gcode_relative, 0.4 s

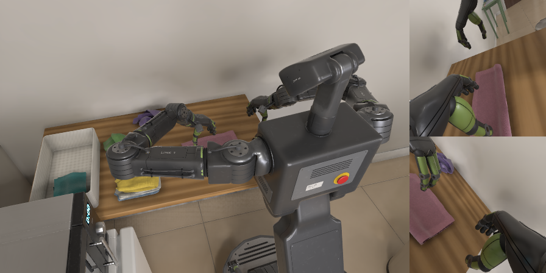R 415 -24 1010, 9 3 -100, 94 33 10, 58, tips 15 11 124, 21 83 125, 4 83 126, -12 84 121, -28 85 109. L 397 215 987, -1 -3 -100, -42 91 -2, 83, tips 15 2 125, 21 -96 126, 4 -95 125, -13 -96 122, -28 -97 106. Base. Camera -444 442 1863, 68 -19 -71, -29 -95 -3

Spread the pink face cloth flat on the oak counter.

T1 G91 G1 X17.2 Y-23.7 Z5.4 A-0.1 B0.3 C3.6 S58.1
T2 G91 G1 X9.3 Y-21.7 Z-1.7 A1.0 B-0.4 C-13.4 S83.0
